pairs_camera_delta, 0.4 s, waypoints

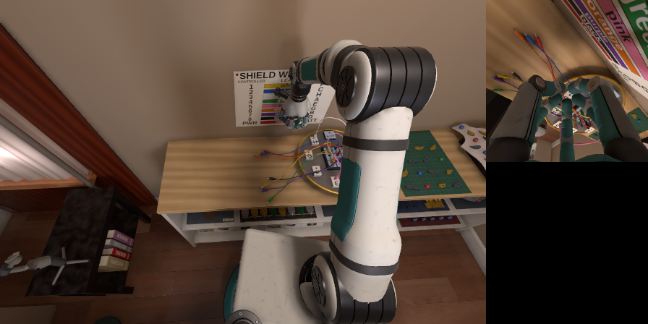R 210 -159 892, 8 50 86, 99 7 -13, 17, tips 0 -18 145, 15 -5 143, 10 13 143, -9 12 144, -15 -5 144. Base. Camera 864, 0 -53 -85

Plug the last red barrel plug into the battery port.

position x=-69 y=+91 z=+107 rotation rx=+1.7 ry=-5.9 rz=+21.0 grip=+9 thumb thumb_x=+0 thumb_y=-4 thumb_z=+2 index index_x=+5 index_y=-1 index_z=+3 middle middle_x=+3 middle_y=+4 middle_z=+3 ring ring_x=-4 ring_y=+5 ring_z=+3 little little_x=-5 little_y=-2 little_z=+3 | base forward=+0 left=+0 turn_left=+0.0
